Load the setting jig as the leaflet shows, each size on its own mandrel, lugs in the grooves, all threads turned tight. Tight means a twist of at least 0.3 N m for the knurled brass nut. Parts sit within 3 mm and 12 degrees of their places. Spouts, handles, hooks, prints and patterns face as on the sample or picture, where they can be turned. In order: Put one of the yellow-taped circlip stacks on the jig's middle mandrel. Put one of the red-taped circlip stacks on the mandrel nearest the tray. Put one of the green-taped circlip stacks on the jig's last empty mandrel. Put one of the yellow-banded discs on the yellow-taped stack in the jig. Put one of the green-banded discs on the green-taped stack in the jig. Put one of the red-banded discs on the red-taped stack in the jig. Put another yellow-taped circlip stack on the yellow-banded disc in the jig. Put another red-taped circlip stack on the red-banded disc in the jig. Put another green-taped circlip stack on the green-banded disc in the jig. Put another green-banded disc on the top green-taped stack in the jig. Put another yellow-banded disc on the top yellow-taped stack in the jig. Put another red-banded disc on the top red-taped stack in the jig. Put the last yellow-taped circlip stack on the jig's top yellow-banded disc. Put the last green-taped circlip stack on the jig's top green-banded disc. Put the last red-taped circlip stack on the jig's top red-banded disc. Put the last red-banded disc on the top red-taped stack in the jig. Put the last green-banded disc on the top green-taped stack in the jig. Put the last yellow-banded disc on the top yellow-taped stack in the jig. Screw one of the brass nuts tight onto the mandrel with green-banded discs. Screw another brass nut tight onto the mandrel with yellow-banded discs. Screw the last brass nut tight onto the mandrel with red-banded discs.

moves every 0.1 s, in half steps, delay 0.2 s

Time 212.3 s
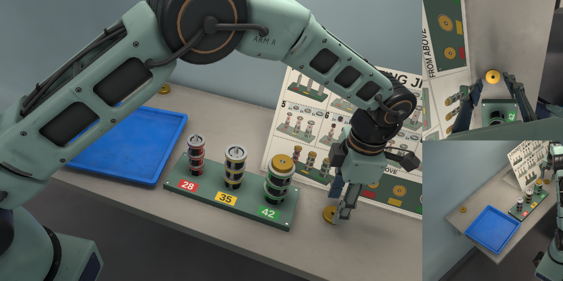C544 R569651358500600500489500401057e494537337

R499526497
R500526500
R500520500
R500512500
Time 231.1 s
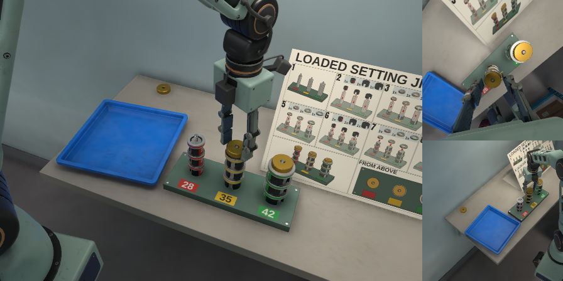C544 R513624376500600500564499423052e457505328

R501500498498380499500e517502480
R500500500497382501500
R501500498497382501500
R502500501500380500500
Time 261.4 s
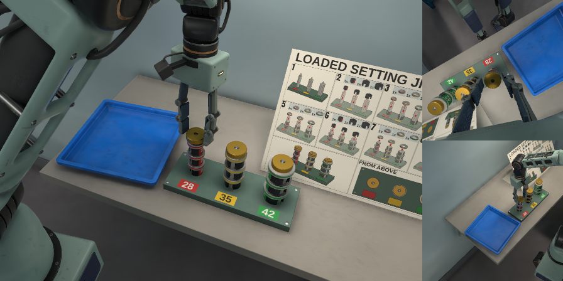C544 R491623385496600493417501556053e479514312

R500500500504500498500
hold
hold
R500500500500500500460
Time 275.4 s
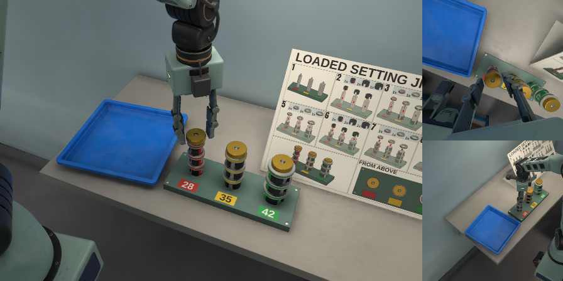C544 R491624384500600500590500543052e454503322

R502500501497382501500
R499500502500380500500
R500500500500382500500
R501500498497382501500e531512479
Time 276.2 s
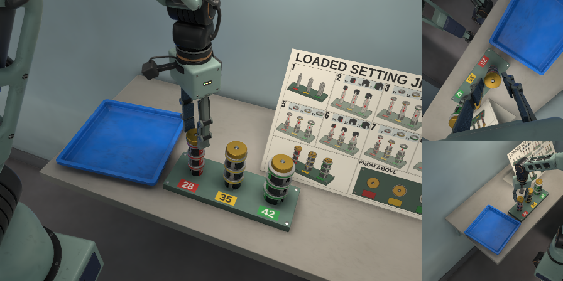C544 R491624384500600499438501579052e465506315

R500500500500496500460
R500500500500502500490
R500500500500502500490
R500500500500500500490
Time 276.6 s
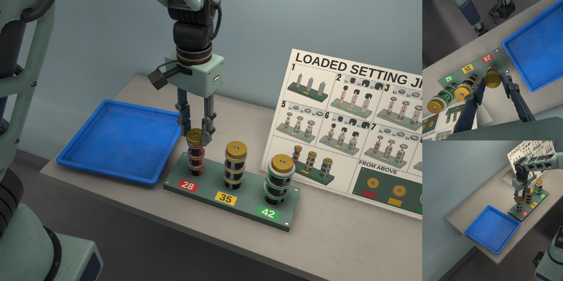C544 R491624385500600500417500556043e467507314

hold
hold
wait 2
R500500500500550500500
R500500500502600501500
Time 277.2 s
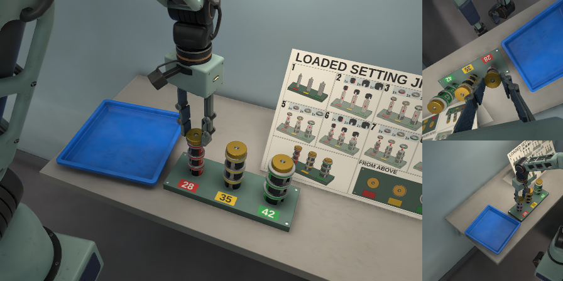C544 R491624385500600500417500556043e467507314

R500500500503618499500
R500500500503618499500
R500500500503618499500
R500500500503620499500
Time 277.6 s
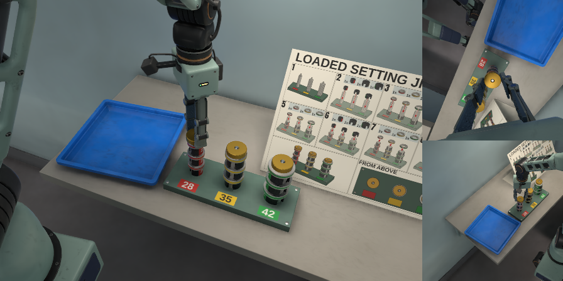C544 R491624384500600500473500596042e462505317

R500500500503618499500
R500498500503618499500
R500498500503620499500
R500498500503618499500
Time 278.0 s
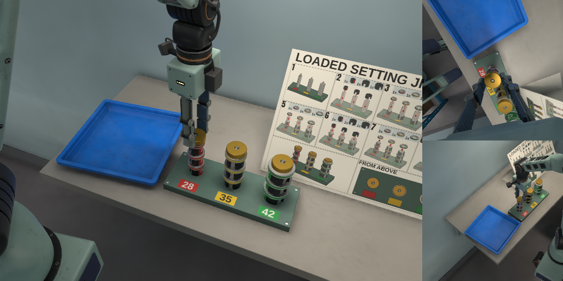C544 R491624384500600499559501581042e457504321

R498498499504620498500
R498498499504618498500
R500498500501618498500e488496505
R500498500501620498500
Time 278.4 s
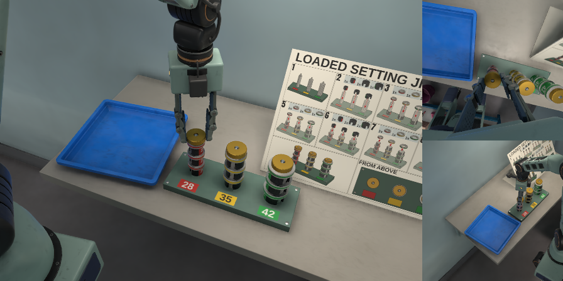C544 R491624384499600500600501505042e453503324

R500498500501618498500
R500498500501618498500
R500498500500620500500
R500498500500620500500
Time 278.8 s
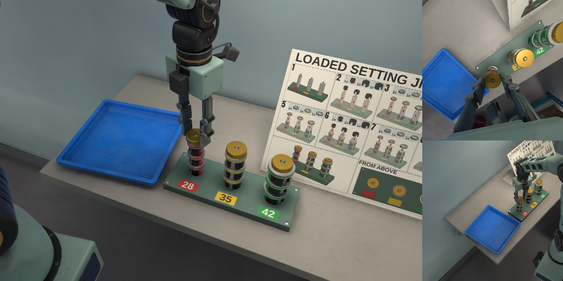C544 R491625384500600500567500425042e451502325

R500498500503620499500
R500498500503620499500
R500498500502620501500
R500500500502620501500
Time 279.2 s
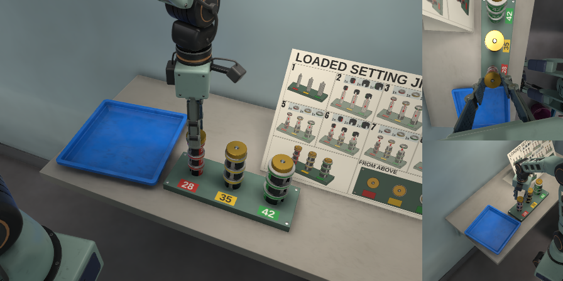C544 R491625384500600500494500400042e448502327

R500500500503620499500
R500498500503620499500e495498501
R500498500503620499500
R500498500503618499500
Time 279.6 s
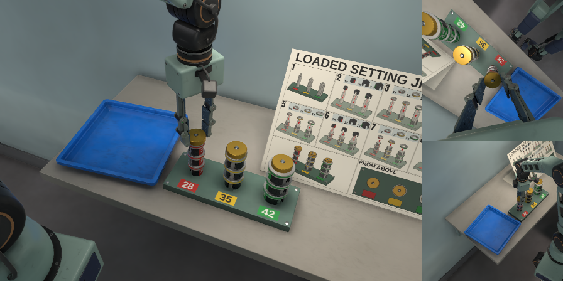C544 R491625384500600499418499443042e446502330

R500498500500618500500
R500498500500610500510
R500498500500568500500
R500498500500524500500
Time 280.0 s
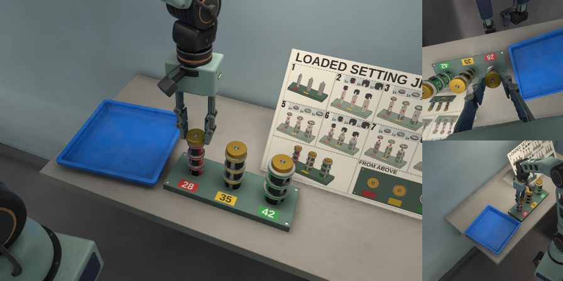C544 R491625384500600500408500538042e444502331

hold
R500502500500492500500
R500502500500450500500
R500500500498406499500
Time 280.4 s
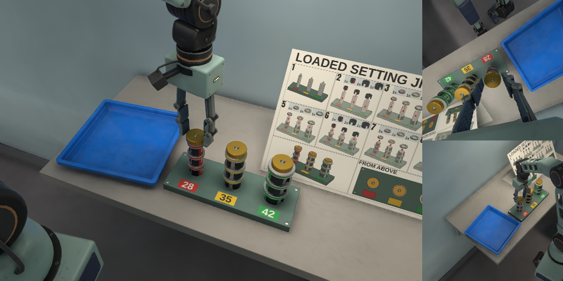C544 R491624384500600500417500556052e443502331

R500500500498384499500
R500500500500380500500
R501500498500380500500
R500500500498380499500e513500487
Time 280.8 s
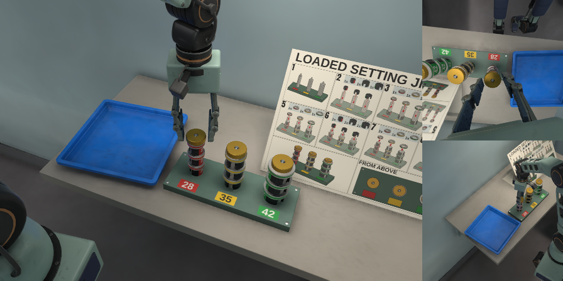C544 R491625384500600500401500490052e445502331

R498500499498382499500
R500500500498384499500
R500500500500382500500
R500500500499382502500
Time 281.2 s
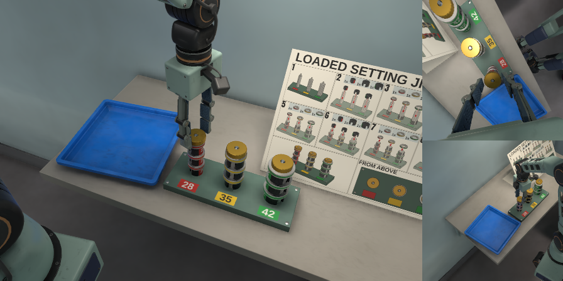C544 R491625384500600500446500416052e447502328

R498500499497382501500
R500500500498380499500
R500500500498382499500
R500500500498382499500e516502489
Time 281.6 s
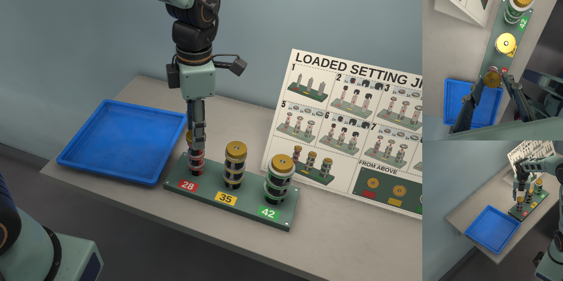C544 R491625384500600500533500405052e449502327

R500500500498380499500
R501500498499382502500
R500500500499382502500
R500500500498382499500
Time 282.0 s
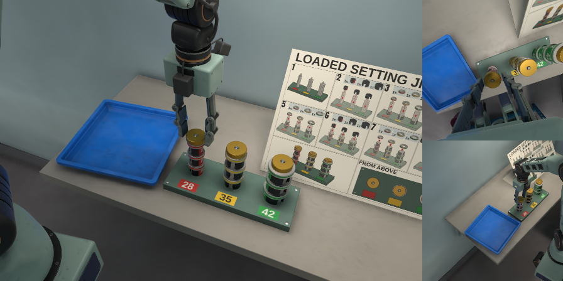C544 R491624384501600500594499466052e452502324

R500500500498382499500
R500500500498380499500e520504486
R503500499497380501500
R501500498497380501500
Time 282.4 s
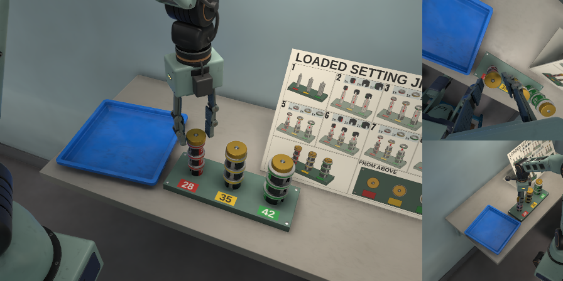C544 R491624384500600500586500552052e454503323

R500500500500382500500
R500502500500380500500
R500502500499382502500e529510482
R499500502497382501500
